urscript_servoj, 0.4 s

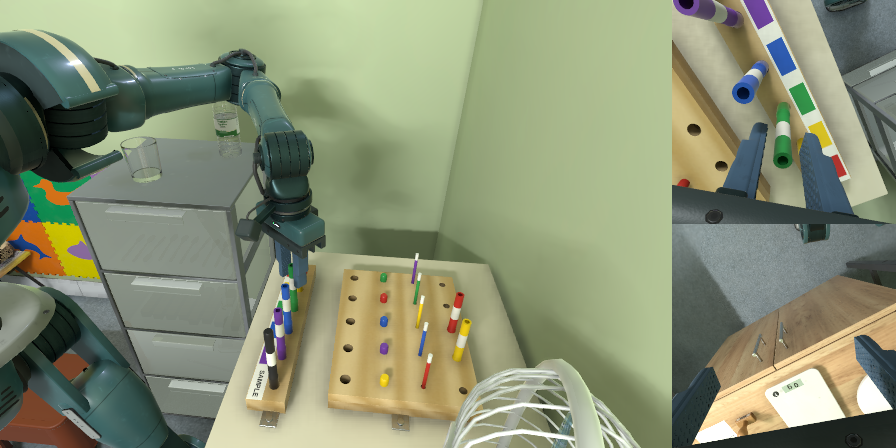R joints -7 118 34 124 128 -94 45, 306 -295 312, 0 0 -100, 0 100 0, 110. L joints 73 81 -84 130 -99 83 -64, 324 319 71, 0 0 -100, -92 40 0, 28. Torso joints 393. Base. Camera 568 -106 483, -31 78 -54, 93 38 2
servoj([-0.1171, 2.0681, 0.5949, 2.1594, 2.2300, -1.6336, 0.7933]) # right
rq_move(0) # right
servoj([1.2746, 1.4142, -1.4665, 2.2704, -1.7279, 1.4565, -1.1173]) # left
rq_move(190) # left
set_torso([0.393])
set_base([0.000, 0.000, 0.0000])

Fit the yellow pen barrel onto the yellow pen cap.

servoj([-0.1217, 2.0650, 0.5909, 2.1651, 2.2233, -1.6268, 0.7951]) # right
servoj([1.3819, 1.3994, -1.4328, 2.2517, -1.6260, 1.5531, -1.1299]) # left
set_torso([0.396])
